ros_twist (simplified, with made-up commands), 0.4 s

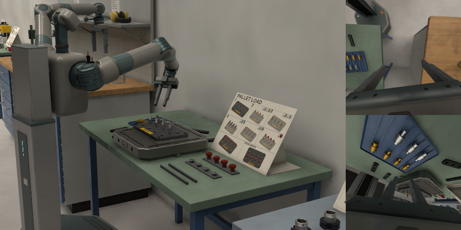R 576 -105 139, -59 -33 -73, 49 -87 0, 42. L 540 469 393, 0 0 -100, 0 100 0, 128. Base. Camera -980 -2135 703, 61 75 -24, 78 -63 0

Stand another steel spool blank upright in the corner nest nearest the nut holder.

right_twist: {linear: {x: 0.083, y: 0.091, z: -0.052}, angular: {x: 0.06, y: -0.20, z: -0.65}}
right_gripper: {position: 0.042}
left_twist: {linear: {x: 0.000, y: 0.000, z: 0.000}, angular: {x: 0.00, y: 0.00, z: 0.00}}
left_gripper: {position: 0.128}
cmd_vel: {linear: {x: 0.000, y: 0.000}, angular: {z: 0.000}}
